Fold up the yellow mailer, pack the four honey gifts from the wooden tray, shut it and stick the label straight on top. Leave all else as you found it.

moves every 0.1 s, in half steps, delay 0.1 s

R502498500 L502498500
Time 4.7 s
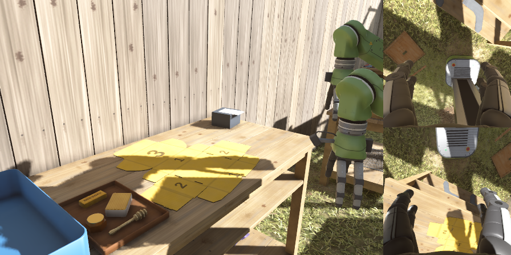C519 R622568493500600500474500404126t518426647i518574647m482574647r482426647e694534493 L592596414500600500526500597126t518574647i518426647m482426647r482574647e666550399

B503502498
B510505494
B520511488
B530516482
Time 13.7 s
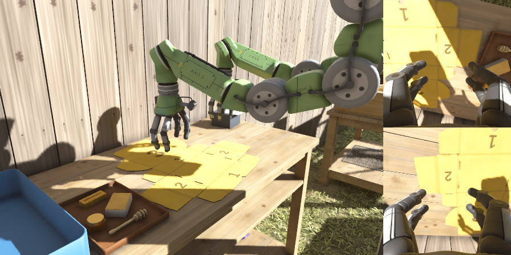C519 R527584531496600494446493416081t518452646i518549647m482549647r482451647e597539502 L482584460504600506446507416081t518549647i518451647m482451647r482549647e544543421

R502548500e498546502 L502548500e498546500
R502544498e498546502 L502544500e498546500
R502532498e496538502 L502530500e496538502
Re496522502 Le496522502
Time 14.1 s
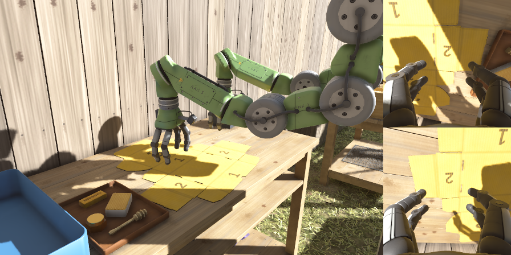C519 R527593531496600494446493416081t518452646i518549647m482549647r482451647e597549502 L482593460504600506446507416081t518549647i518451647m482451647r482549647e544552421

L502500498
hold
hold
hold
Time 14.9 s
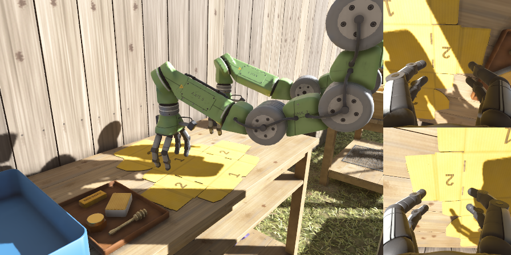C519 R527598531497600496446495416081t518452646i518549647m482549647r482451647e598552501 L482598459503600504446505416081t518549647i518451647m482451647r482549647e545556420

R506546494504500496500 L506544496496500504500
R506546494506500498500 L504546496496500504500
R506544494504500498500 L504546496496500504500
R504540494502500498500 L504540496
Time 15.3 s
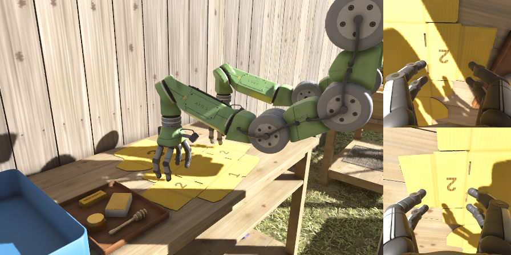C519 R528608530500600499446499416081t518452646i518549647m482549647r482451647e599556500 L482608459501600501446501416081t518549647i518451647m482451647r482549647e547561420

R502534498502500500500 L504536498498502502500
R502532500 L502532498
R502528498 L502526500
R502522498 L502520500
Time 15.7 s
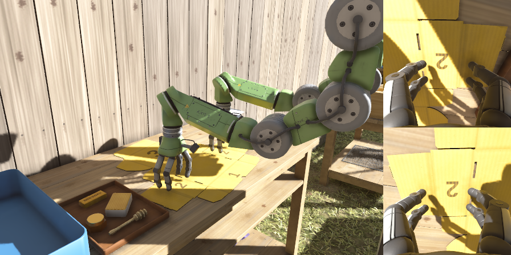C519 R528615530500600499446500416081t518452646i518549647m482549647r482451647e599559499 L482615458500600500445500416081t518549647i518451647m482451647r482549647e548563420

R502516500 L502516500
R504512502 L504512500
R514510510 L514510508
R526510520 L526510518
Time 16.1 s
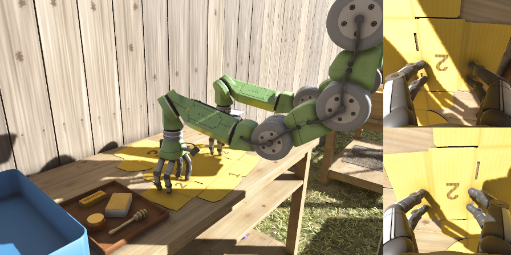C519 R529616530499600500446500416082t518452646i518550646m482549647r482453646e600560499 L483616459499600501446500416080t518549647i518453646m482451647r482551647e549564420

R534510526 L536510526r500498500
R538510528r500495501 L538510528r500496500
R538510528i500497500 L538510526i500497500r500495500
R536510526i500496500r500493501 L534510524i500496500
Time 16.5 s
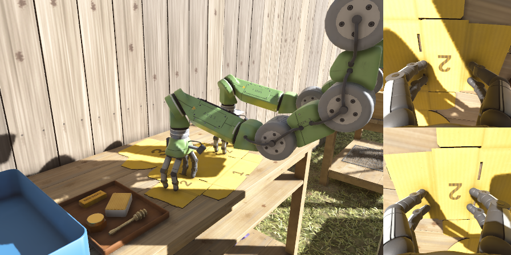C519 R535616535499600500447500415083t518452646i518551646m482549647r482456646e604561500 L489616464499600501446500416078t518549647i518454646m482451647r482551646e552564420

R526510516r500492501 L524510516i500495501r500495501
R514508506i500496501r500491501 L514506506i500495501
R506496502498502498500r500490501 L506496500r500495501
R506482500r500490500 L506480500i500494501
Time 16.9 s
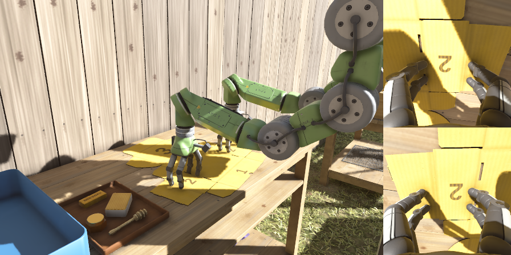C519 R538616537500600500446500416080t518452646i518548647m482549647r482451647e605561500 L491616466500600500446500416081t518549647i518452647m482451647r482549647e553564421

R504460500i500500501r500493500 L504458500i500496500
R502444500i500502500r500502500 L504444500i500501500r500501500
R504460498r500505499 L504460498r500502500
R502484498 L502484498i500503500r500503500
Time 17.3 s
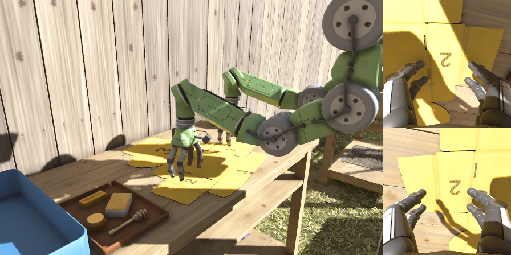C519 R538608538499600500446499416080t518452646i518548647m482549647r482448647e605558500 L492608466499600501445500416083t518549647i518449647m482451647r482547647e553561421

hold
Rr500501500
hold
hold
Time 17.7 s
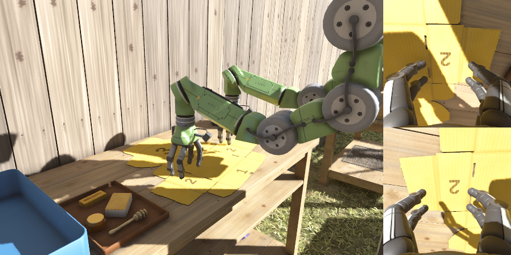C519 R538608538500600500446500416081t518452646i518549647m482549647r482451646e604558500 L492608466500600500446500416081t518549647i518451647m482451647r482549647e553561421

R492500504498500502500t500505500i500495500m500494500r500507499 L490500506502500498500t500495500i500504500m500505500r500495500
R478502510496500504500t500510493i500490492m500489492r500512491 L478504512504498496500t500490493i500510493m500511492r500490492
R466506518494500504500t500511491i500489491m500488490r500513489 L466506518508498496500t500489491i500511491m500512491r500489491
R460508520492500504500t500509489i500488485m500488485r500512486 L462508522508500496500t500491490i500512486m500512486r500488486
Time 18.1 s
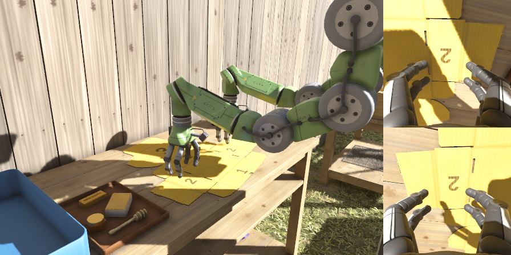C519 R534609540498600497446496416062t518461641i518539641m482538641r482463639e601557503 L488609469502600503446504416062t518539641i518460642m482461641r482539641e549560423

R456508522490500506500t500508490i500496493m500496493r500504493 L456506522510500496500t500491490i500508491m500505494r500495494
R454508524490500508500t500502497i500496493m500496494r500503495 L456506524510500494500t500492498i500507500m500506500r500493500
R454506524490500508500i500497497m500498498r500501498 L456506524510500494500t500504503i500500498m500500498r500500498
R456508524492500508500t500499501 L456508524510500496500t500503500i500502496m500503495r500497495
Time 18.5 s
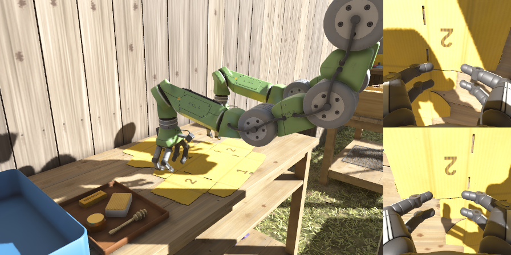C519 R524611544494599489446488417050t518466634i518532632m482532632r482469631e593554510 L478611474507599509446512416046t518531636i518469636m482468636r482532636e539556427

R462514520494500506500t500502497m500499499 L462516520510500496500t500501496i500500495m500501495r500499495
R470522514494500506500t500503497r500501499 L470524516508500498500t500495493i500501497r500499497
R482528508t500504498i500495498m500494498r500506498 L484528508t500492496i500509496m500509496r500491496
R494530504t500501499i500500499m500499500r500500501 L496528504502500500500t500500499i500501500m500500499r500500499
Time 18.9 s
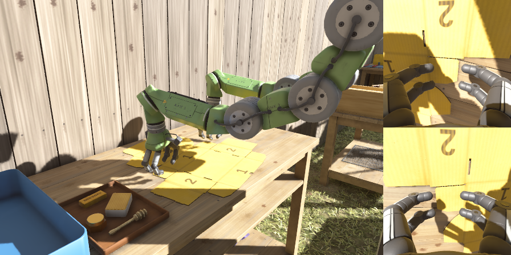C519 R517615548491598485447483417045t518469632i518530631m482530630r482471630e587552515 L472615478509599514447517417043t518530631i518471630m482471630r482529630e533554429

R500526500t500501499i500497499m500496499r500503500 L502526500t500499501i500504499m500505499r500496499
R504524498i500502501m500502501r500497501 L502522498t500502500i500495502m500496502r500504502
R502520498 L502518498m500497501r500503501
R502514500 L502514500
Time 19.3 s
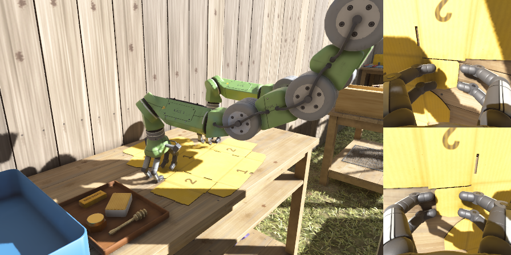C519 R516620548491598485447483417043t518470630i518529630m482529631r482471630e587553515 L471620478510598515447517417042t518530630i518471630m482472630r482528630e532555429

L502510500
R502510498m500501500 L502510500r500502501
Rt500498502r500497502 Lr500503501
Lt500502502
Rr500496502 Lr500504502
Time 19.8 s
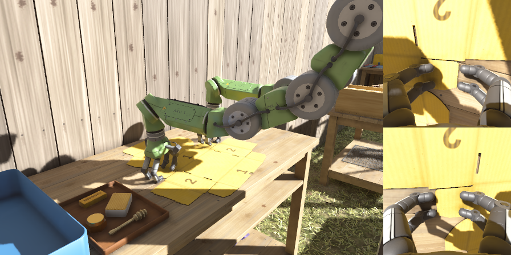C519 R516620548491599486447483417043t518471629i518530631m482530631r482472630e586553515 L471620478509599514447517417044t518530629i518469631m482470630r482528629e532555430

R498506492 L506504504t500502503
R496504488t500498503r500495502 L510502510r500505503
R494504486 L512502512
R496504486t500499502 L512504512
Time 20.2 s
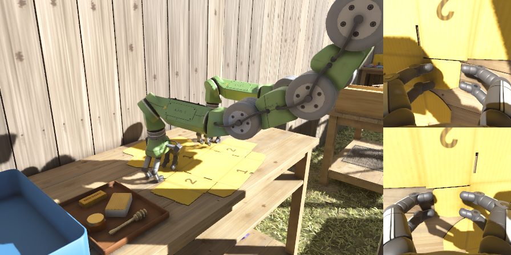C519 R515620547491599486447484417046t518468631i518530631m482530631r482468631e586553514 L472620479509599514447516417046t518532631i518469631m482470630r482532631e532555430

R498506488t500499501i500499499m500499499r500500501 Lt500499500i500503499m500503499r500497499
R500506490t500504499i500495498m500495498r500506498 L508506506t500495499i500506498m500506498r500492497
R500502492t500506499i500494498m500494498r500508498 L506502504i500506498r500491497
R500494492 L506494504t500494499
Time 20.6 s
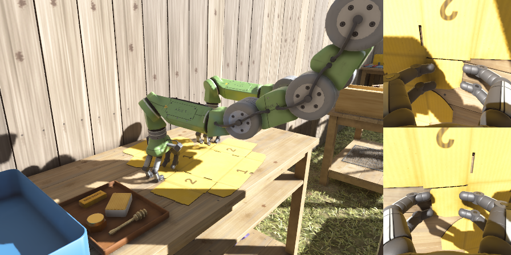C519 R515620547491599486447484417045t518466631i518526629m482527629r482466631e586553514 L472620480509599514447516417043t518534631i518474629m482474629r482533631e533555431

R500486492 L508486504
R500480490 L508478506
R498470488496500502500 L510470510504500498500t500495499m500499501r500493499
R496464482494500504500t500505499i500502501m500501501r500505499 L512464514506500498500t500496499i500498501m500498501r500495499e498498504
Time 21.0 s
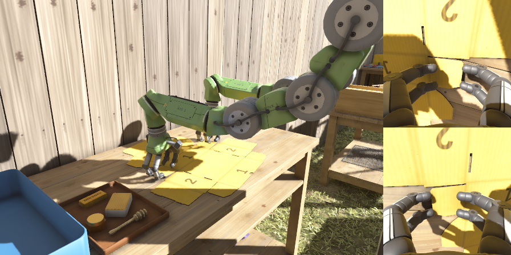C519 R515616546491599486447483417042t518466632i518524629m482524629r482467631e586553514 L473616480509599514447517417042t518534631i518475629m482476629r482533631e533554430

R490458476494500504500t500504499m500502501e494482498 L518458520506500498500i500497501m500497501r500496499e500504504
R484456468494500502500i500503501m500503501r500504499e494486498 L522458528506500496500t500497499r500496499e502492510
R476458458492500504500t500504499i500503501m500503501r500504499e488482492 L528460540508500494500i500497501m500498501e500490508
R472468450490498504500r500503500 L534466548508500492500i500499500m500499500
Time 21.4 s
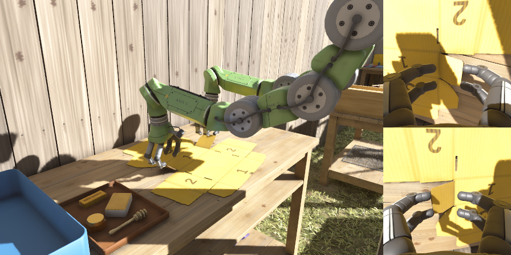C519 R512606542488598483447479418045t519465631i518527630m482527630r482467630e586550513 L476606484510598518447521418045t518534630i518473630m482473630r482533630e533553431

R466480440488498506500r500503500 L538480556510500492500t500496500i500501500m500501500r500495500
R464494438486500506500t500504501r500504501 L540494558512500490500t500496500r500495500
R464510438488500506500t500503501i500499500m500499500r500503501 L540510558512500492500i500501500
R468524442490500504500i500500499m500500499 L538524554508502494500t500500502i500499500m500499500r500500502
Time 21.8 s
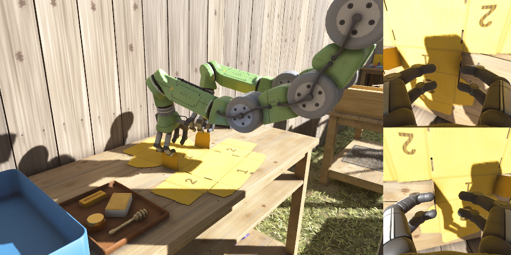C519 R505602530484596476448471419039t518473628i518528630m482528630r482474628e583548510 L483602496515596525448529419038t518527628i518473630m482473630r482525628e535552435

R474538452492500504500t500498502i500501500m500501500r500497502 L532536544506500494500m500498500r500503502
R480542464494500504500t500498501i500503500m500503500r500494502 L524542534t500502502i500497501m500496501r500506503
R492544482i500503501m500503501r500495502 L514544516504500498500t500502501i500497501r500505502
R502544490 L510544506
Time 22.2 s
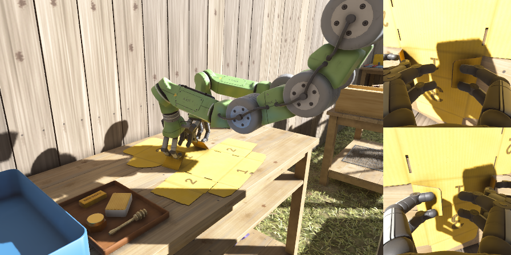C519 R500611524482594472449467421040t518471630i518527630m482527630r482470630e582551508 L487611503518594528450533420041t518530631i518473631m482472630r482530630e536554436

R506538494t500499501i500504501m500504501r500499501 L506540500t500501500i500496500m500496500
R506530500t500499500i500504500m500504500 L502530496i500496500
R502520500i500504500m500504500 L500520496m500497500
L502508498i500498500m500498500
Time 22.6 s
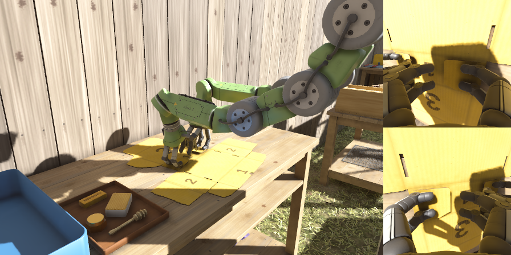C519 R501617524482594472449467421045t518470630i518531631m482531631r482470630e582553508 L487617502518594528449534421044t518530630i518469631m482469631r482530630e536555436

R500492496i500501500m500501500 L504492502496500502500i500499500m500499500
R498474494504500496500 L504476504494500502500
R500452500506500496500i500499500 L500454500494500504500
R510440506508498494500 L498442488492500506500i500499500
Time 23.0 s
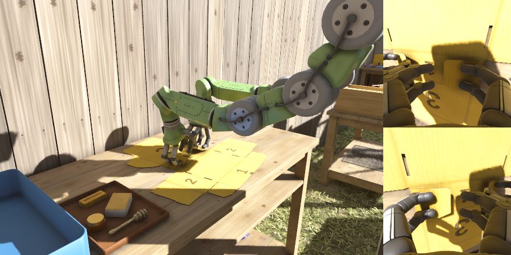C519 R501613524483595473448468420045t518469630i518531631m482531631r482469631e582552508 L486613502517595526449531420045t518530631i518469631m482469631r482531631e536554436

R530438520510498494500m500501500r500499500 L494438466490500508500i500500499
R550444534510500494500m500499500 L490442440490500506500i500501500m500501500
R572444540510500494500r500500499 L496444418490500506500r500499500
R592446534508500492500r500501500 L507448402490500506500
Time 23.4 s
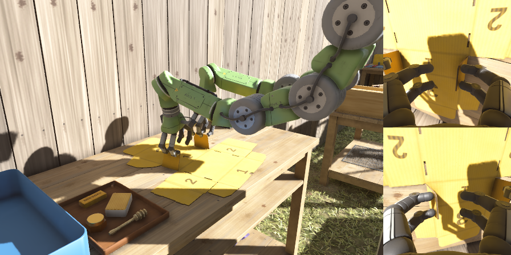C519 R510601531486597480448476418045t519469630i518531631m482531631r482469631e587551508 L485601491512597521448524418045t518531631i518469630m482469631r482532631e538553432

R610464509506500494500r500501500 L537466396492500504500
R622486483506500496500 L565484396494502502500
R630498469504500496500 L581498398
R628504463502500496500 L585504400496500500500r500500499
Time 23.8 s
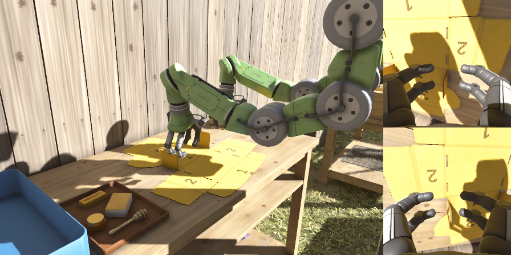C519 R534597529488598484447480417045t519469630i518531631m482531631r482470631e605556501 L496597470509598517447519418045t518531631i518469631m482469631r482531631e552558419

R618518463 L584520408
R608536463502500496500 L578536418496500498500
R584556470e576518454 L564558436e574520452
R562570474e558518462 L548570456
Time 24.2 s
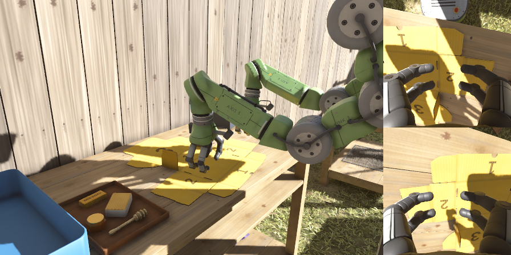C519 R556603522489598486447482417045t518469630i518531631m482531631r482470631e624560490 L511603453509598516447518417045t518531631i518469631m482469631r482531630e570562407

R542566480e540522474 L536568470e528520484
R530554484 L526554480
R516530490 L516530488
L508512494500500502500
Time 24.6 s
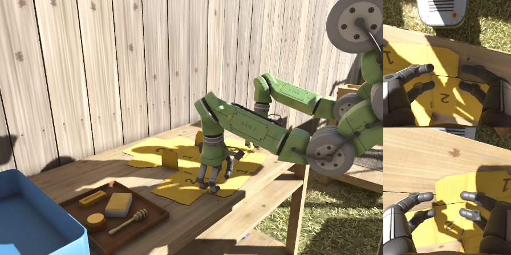C519 R562615519490598485447482417045t519469630i518531631m482531631r482470631e631564486 L517615449510598515447518417045t518531631i518469631m482469631r482531630e577567403

hold
hold
R502514498 L502514500
R502528498 L504528502
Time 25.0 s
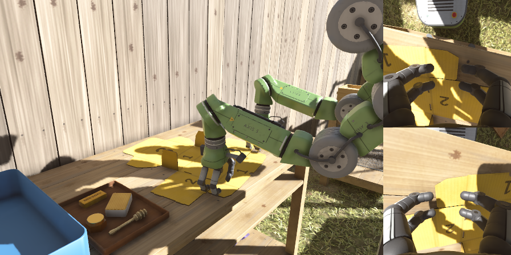C519 R562616519490598485447482417045t519469630i518531631m482531631r482470631e631565486 L517616449509598515447518417045t518531631i518469631m482469631r482531630e578567402

R502530498 L504530500
R502522498 L504520500
R500510494 L504510504
R496504490 L508504508
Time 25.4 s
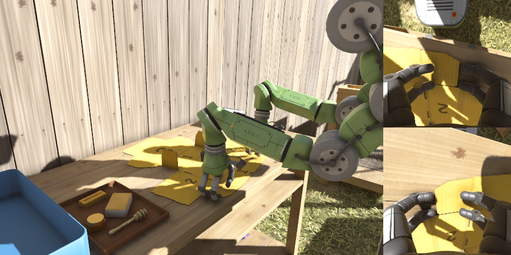C519 R562620519490598486447483417045t518470630i518531631m482531631r482470630e632566485 L517620449509598515447517417045t518530630i518469631m482469631r482531630e578568402

R494504486 L510504512r500500501
R494504486t500500501 L510504512
L508504510r500499501
R496504492t500503501
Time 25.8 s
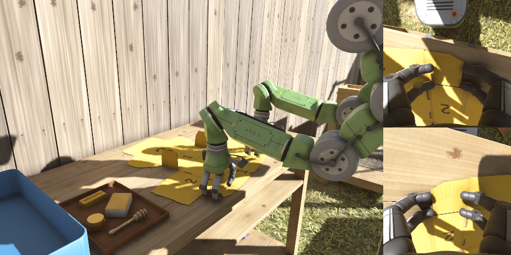C519 R561620517490599487447483417048t519466630i518531631m482531631r482467631e632566485 L518620451508599514447516417048t518534631i518469631m482469631r482533631e578568402

R498500492t500505501 L504500506t500495500r500496500
R498494494r500504500 L504494504r500495500
R498488494t500507500 L504486504t500494500
R498480494r500505499 L506480506t500493499r500494499
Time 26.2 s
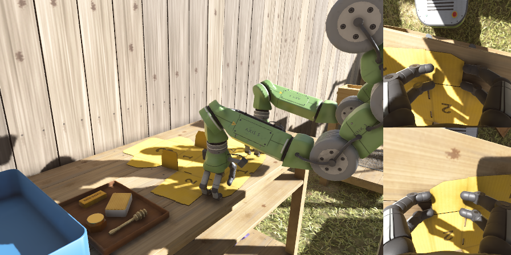C519 R561619517491599486447483417049t519465633i518531631m482531631r482466632e632566485 L518619451509599514447517417049t518534632i518469631m482469631r482534632e578568402

R498470490496500502500t500508498r500506499 L508472508502500498500t500492498r500493499
R496464484t500509497r500506498 L510464512504500496500t500491498
R490458476494500502500t500510497r500507498 L514458520506500496500t500491497r500492498
R484456468492500504500t500510496r500508498 L520456528506500496500t500490497
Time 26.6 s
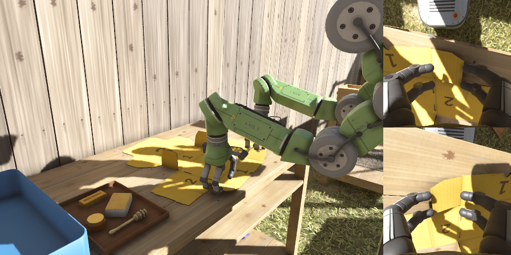C519 R560612516490598485447482417049t519466632i518531631m482531631r482467631e631564486 L519612452510598515447518417048t518534632i518469631m482469631r482533632e577565403

R476460458490500504500t500511496r500508498 L528460540508500494500t500489497r500491498
R470468450490500506500 L534468548510500492500
R466480442488500506500t500508499 L538482556512500490500
R464492440486500506500 L540494558512500490500
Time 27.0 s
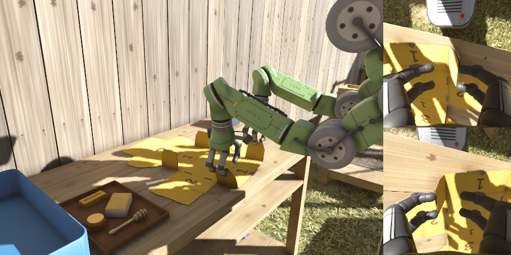C519 R555603507486597480448476418039t518476627i518531631m482531631r482477627e629562486 L525603461513597521448524418037t518523628i518469631m482469631r482524627e577561404

R464506440486500506500t500501502r500496504 L538506558512500492500t500501502r500502503
R468518446t500498503r500493505 L536518554508500494500t500504503r500505504
R474530454494500504500t500496503r500491505 L530532544506500496500t500506503r500508504
R480538464494500504500t499495502r500495501 L524540534506500496500t500506502
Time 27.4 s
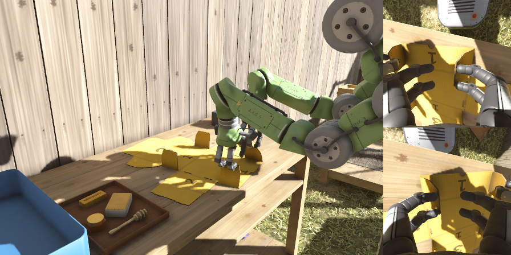C519 R548606496484595474449469420039t519476630i518531631m482531631r482472631e628566486 L532606472517595526449530420040t518525630i518469631m482469631r482526631e576563404

R490544480t499495502 L512546516t500505501r500504500
R498546490t500495501r500499499 L508546506r500503500
R502540498m500503500 L504540500i500497500m500497500
R504530502i500503500m500503500 L500530496
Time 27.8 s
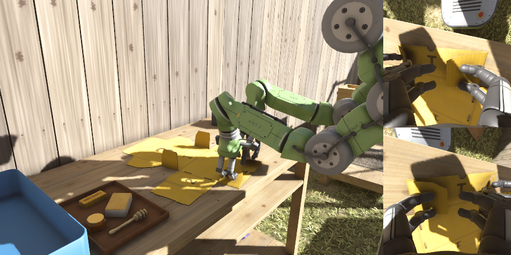C519 R547615494482594471449465421043t518470631i518529631m482529631r482470630e629569486 L533615473519594529450535421042t518530631i518471631m482471631r482530630e577566403

R504520502i500503500m500503500r500499500 L500518496i500497500m500497500r500502500
R502510500t500499500 L502508498
R500492496504500498500i500500499m500500499 L504492502498500502500i500499500m500499500
R500474494504500498500i500499500r500498501 L504474504496500502500t500502501i500500499m500501500r500503501e496498504
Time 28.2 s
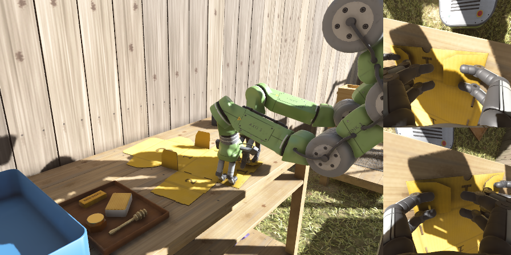C519 R547617495483595473449468420045t518470630i518531631m482531631r482470630e629569486 L533617473518595527449533420044t518530630i518469631m482469631r482530630e577567403

R502454500506500496500t500498501 L500454500494500504500i500500499e494494506
R508442510508500494500t500499500m500501500 L494442490492500506500i500499500r500500501
R518444530510500494500t500501500i500501500 L480444472490500506500m500499500r500499500
R526452550508500494500t500501500 L466452454490500506500
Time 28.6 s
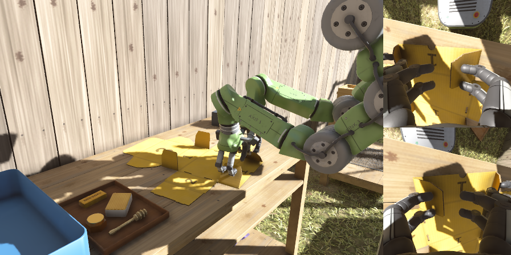C519 R549607498485596476448472419045t518469631i518530631m482530630r482469631e628565486 L531607470515596524448528419045t518531631i518469630m482470631r482532631e576564404

R532454570508500494500 L452454442492500506500t500499500r500499500
R534454586508500494500 L438454434492500506500
R529462600508498496500 L422464434492500504500
R519478610508498496500 L408478436492500504500
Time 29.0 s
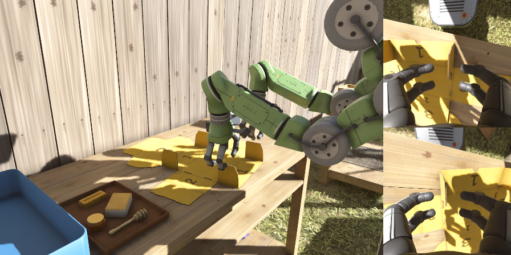C519 R555598515488597481448478418045t518470631i518531631m482530630r482469631e626559489 L518598457511598519448522418045t518530631i518469630m482469631r482531631e573559406

R509494616506500496500 L398492443
R503506618 L394506449496500504500
R499522612504500498500 L400524459e434492514
R495538600506500498500 L410540466496500502500
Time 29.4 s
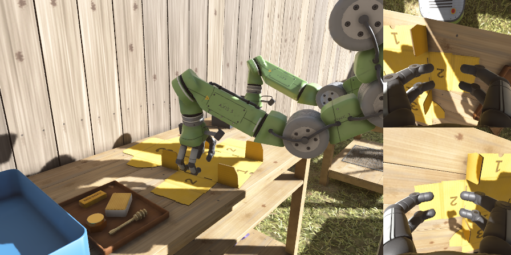C519 R555599538490598483447480417045t518470631i518531631m482530630r482469631e617556499 L497599447511598516447519417045t518530631i518469630m482469631r482531631e560557409

R492554576 L428554476
R490560554 L446560488498500504500
R490558536 L462558494
R492548526 L472546496
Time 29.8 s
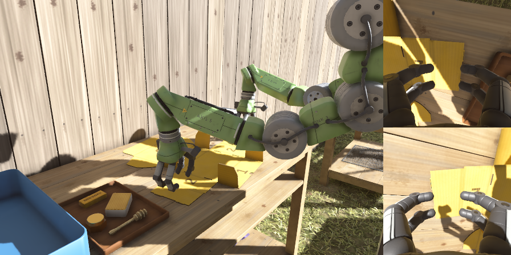C519 R553611551491598484447482417045t518470631i518531631m482530630r482469631e612559506 L484611444510598514447518417045t518530631i518469630m482469631r482531631e551560411

R496528514 L486526498
hold
hold
hold
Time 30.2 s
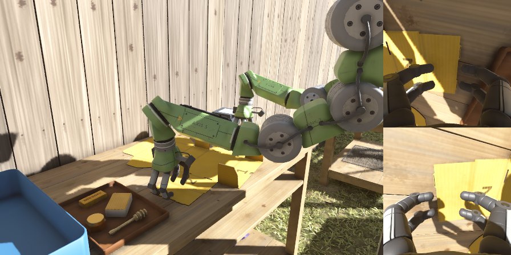C519 R552615553491598485447482417045t518470631i518531631m482530630r482469631e612560507 L482615443510598514447517417045t518530631i518469630m482469631r482531631e550561411

R500514498504500498500 L504516502498500502500
R496530498506500496500 L506532504494500504500
R496532498 L504532504
R500522498 L502522502
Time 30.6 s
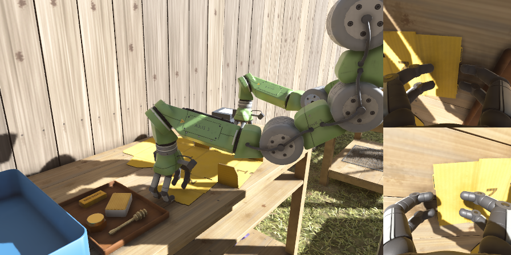C519 R552620553493599488447486417045t518470631i518531631m482530630r482469631e611562506 L483620444508599512447514417045t518530631i518469630m482469631r482531631e551563411

R502512494 L504512502
R498506490 L508504506
R496504488 L508504508t500501500
R496504490r500500501 L508504508
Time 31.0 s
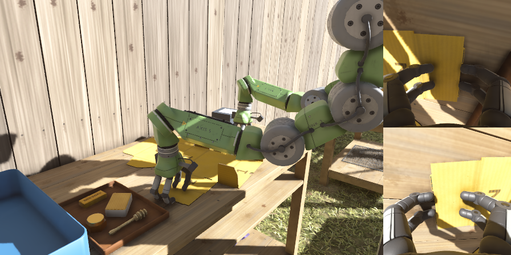C519 R551620552493599489447486416045t518469630i518531631m482530630r482469630e611562506 L483620445507599511447513416045t518531630i518469630m482469631r482531630e551564412

R498506492 L506504508
R498504492r500501501 Lt500499501
R500498492496498502500 L504498504504500498500r500498501
R500490494t500503500 L504490504t500497501
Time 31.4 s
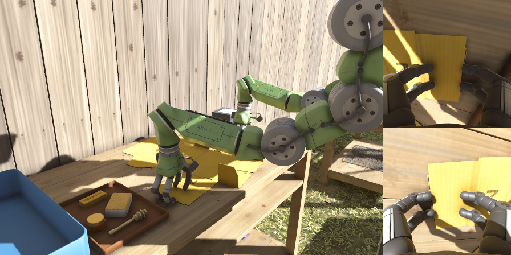C519 R551620552492599488447486416048t518467631i518531631m482530630r482467631e611562506 L484620445507599512447514416048t518533631i518469630m482469631r482533631e551564412

R500484494494500502500r500503500 L504482504506500496500r500497500
R498476494494500504500t500504499r500504499e500484504 L506474504506500496500t500495499r500496500e496496500
R498466490494500504500t500505499 L508466506506500496500r500496499
R496460486494500504500r500505499 L510460510t500494498r500495499
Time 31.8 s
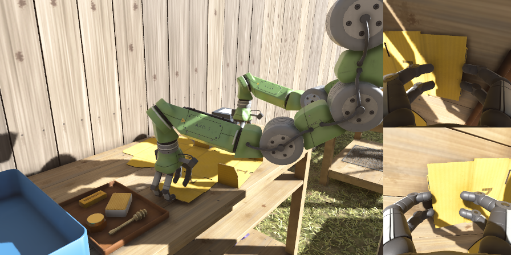C519 R550616551491598485448482417048t518466632i518531631m482530630r482467632e611560506 L484615446509598515447517417048t518534632i518469630m482469631r482533632e551563411

R492456480t500507498 L514458516506500496500
R488458476494500502500r500506498 L516460522t500493497r500494498
R486464474t500507498 L516466524t500493497
R488476474t500507498 L516474524
